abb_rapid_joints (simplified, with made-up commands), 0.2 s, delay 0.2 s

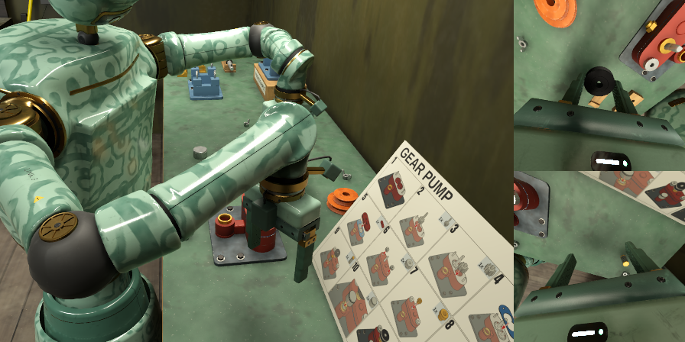R joints 98 44 -73 99 -138 132 129, 514 -227 152, 0 0 -100, 84 -55 0, 90. L joints 106 41 -87 112 136 -117 63, 458 167 134, -1 1 -100, -73 -69 0, 50. Torso joints 271. Base. Camera 587 -750 607, -18 85 -50, 97 23 4
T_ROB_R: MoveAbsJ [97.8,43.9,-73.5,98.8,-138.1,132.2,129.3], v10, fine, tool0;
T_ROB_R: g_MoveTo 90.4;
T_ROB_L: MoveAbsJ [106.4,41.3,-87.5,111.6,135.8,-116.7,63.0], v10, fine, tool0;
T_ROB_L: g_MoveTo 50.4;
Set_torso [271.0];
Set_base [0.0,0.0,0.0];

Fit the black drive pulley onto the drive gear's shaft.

T_ROB_L: MoveAbsJ [110.4,25.8,-91.8,108.8,135.0,-109.1,82.6], v400, fine, tool0;
T_ROB_L: g_MoveTo 40.4;
